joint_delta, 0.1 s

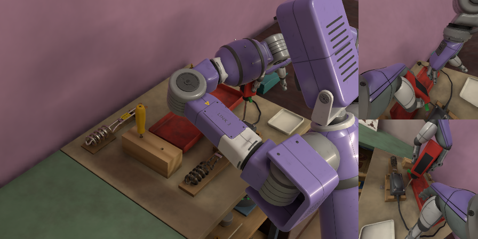R joints 107 72 -66 116 103 -66 -20, 461 -213 984, 0 1 -100, 48 88 1, 96, tips 15 -12 123, 21 106 124, 4 106 125, -13 107 122. L joints 135 12 -82 112 69 -92 86, 447 -102 1061, 3 -2 -100, -97 25 -3, 35, tips 12 -24 124, 18 -73 125, 3 -75 126, -14 -67 121. Torso joints 375. Base. Camera -335 856 1926, 58 -50 -64, -64 -77 2

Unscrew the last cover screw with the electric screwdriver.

Rt500500500i500500500m500500500r500500500 L500500500500500500500485t509444467i501532488m502523492r502501500
